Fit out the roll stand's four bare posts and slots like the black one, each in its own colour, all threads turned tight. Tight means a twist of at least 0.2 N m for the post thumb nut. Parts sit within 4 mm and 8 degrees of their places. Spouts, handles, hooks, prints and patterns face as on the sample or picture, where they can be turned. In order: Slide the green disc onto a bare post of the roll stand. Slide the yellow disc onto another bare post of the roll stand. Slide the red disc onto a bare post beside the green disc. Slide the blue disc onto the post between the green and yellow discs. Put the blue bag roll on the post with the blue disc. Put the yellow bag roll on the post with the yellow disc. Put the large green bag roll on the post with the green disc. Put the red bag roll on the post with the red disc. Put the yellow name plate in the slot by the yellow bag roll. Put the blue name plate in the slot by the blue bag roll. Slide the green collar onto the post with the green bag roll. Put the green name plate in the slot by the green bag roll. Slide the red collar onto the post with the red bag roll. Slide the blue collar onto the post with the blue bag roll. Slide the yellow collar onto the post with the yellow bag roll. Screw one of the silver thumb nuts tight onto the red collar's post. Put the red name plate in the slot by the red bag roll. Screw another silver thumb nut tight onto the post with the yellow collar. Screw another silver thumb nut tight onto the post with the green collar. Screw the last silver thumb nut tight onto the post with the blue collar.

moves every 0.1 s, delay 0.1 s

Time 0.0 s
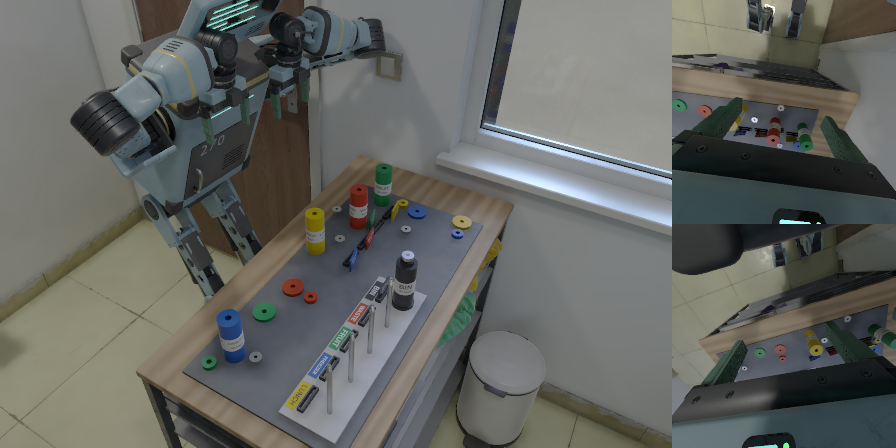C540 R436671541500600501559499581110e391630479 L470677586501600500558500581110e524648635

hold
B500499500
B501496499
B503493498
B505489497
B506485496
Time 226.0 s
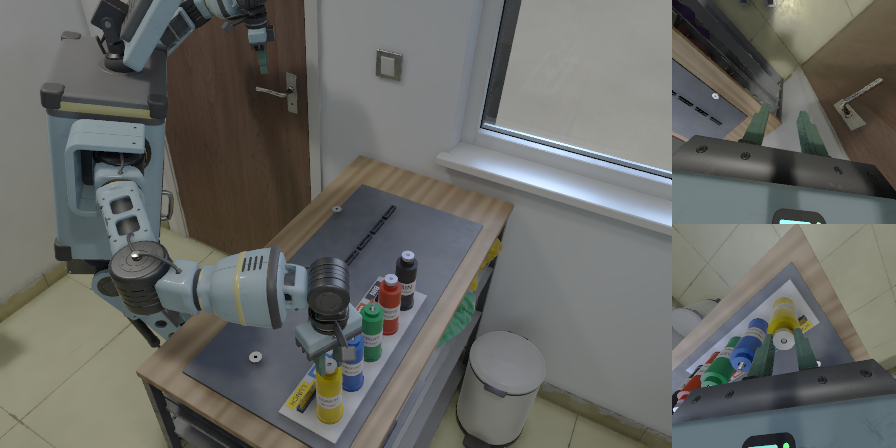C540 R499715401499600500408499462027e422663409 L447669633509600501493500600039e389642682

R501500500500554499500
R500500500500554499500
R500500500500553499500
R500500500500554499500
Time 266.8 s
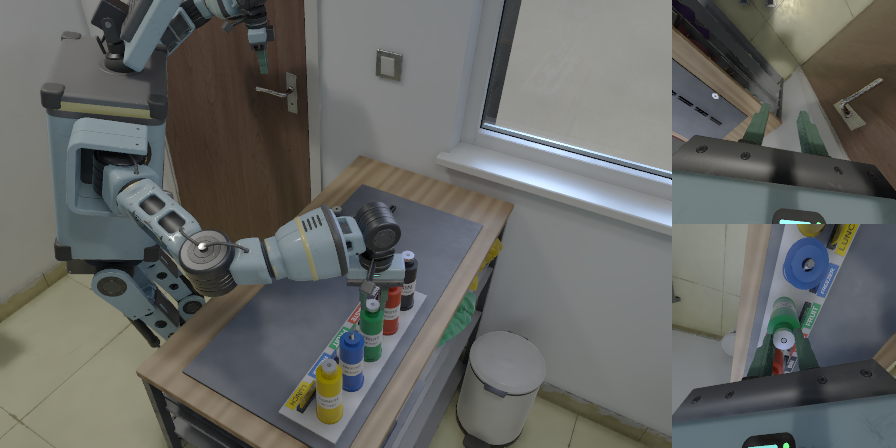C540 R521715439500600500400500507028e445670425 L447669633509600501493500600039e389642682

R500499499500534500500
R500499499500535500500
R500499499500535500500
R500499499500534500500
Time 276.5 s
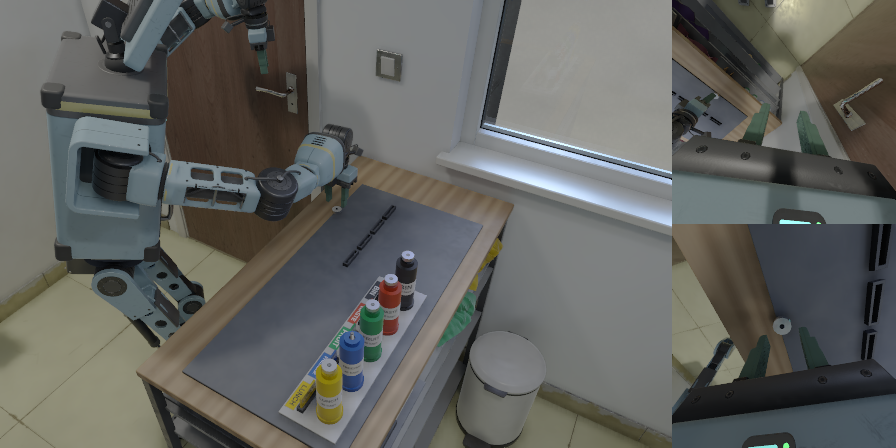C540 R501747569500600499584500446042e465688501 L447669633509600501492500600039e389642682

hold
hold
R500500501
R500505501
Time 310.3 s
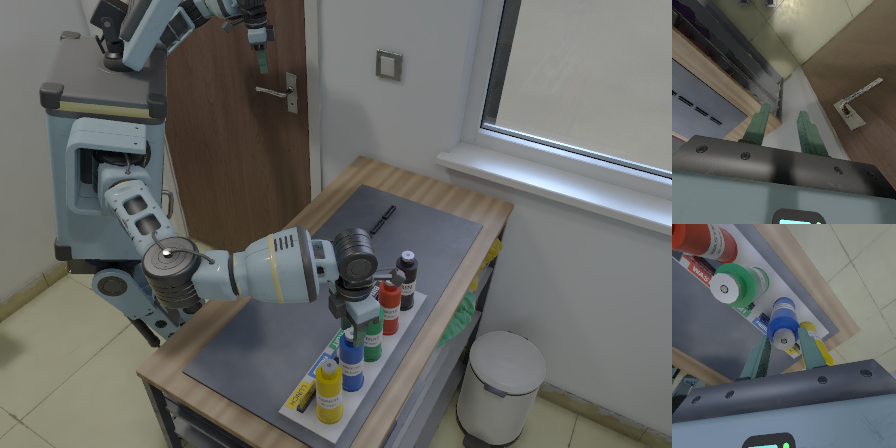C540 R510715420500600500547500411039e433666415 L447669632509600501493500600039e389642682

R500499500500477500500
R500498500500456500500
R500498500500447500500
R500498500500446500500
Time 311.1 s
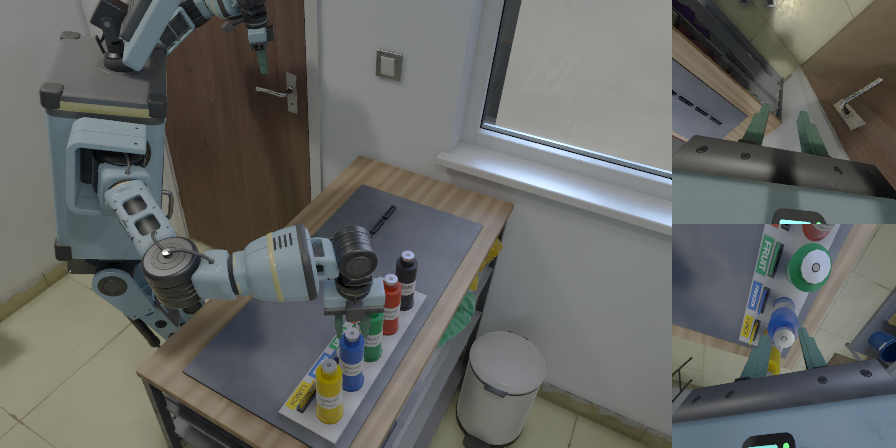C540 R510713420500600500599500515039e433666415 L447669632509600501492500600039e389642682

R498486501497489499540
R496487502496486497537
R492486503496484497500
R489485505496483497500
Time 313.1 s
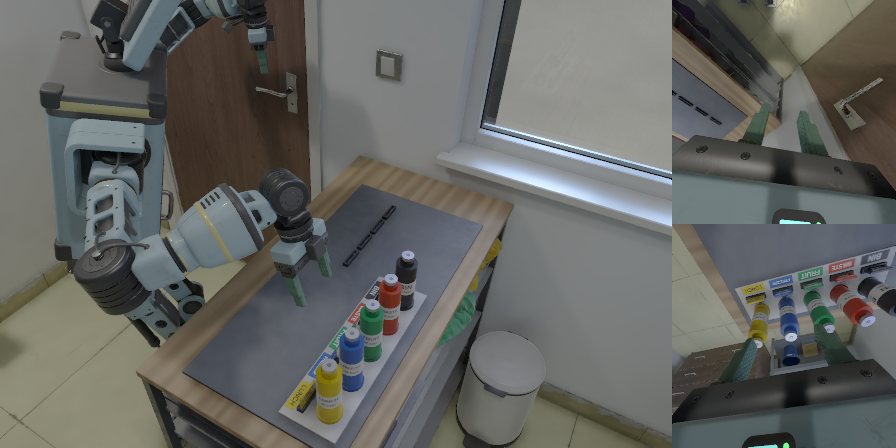C540 R492692430522597487551500586080e411658405 L447669632509600501493500600039e389642682

hold
hold
hold
hold
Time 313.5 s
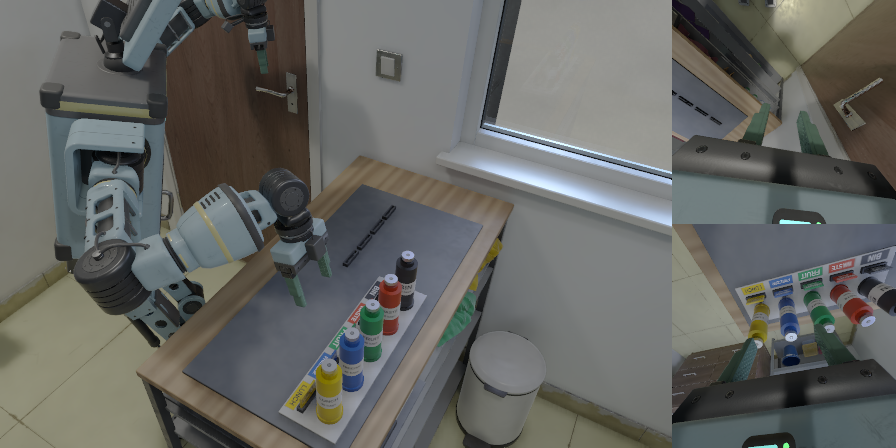C540 R492692430522597487551500586080e411658405 L447669632509600501493500600039e389642682

done
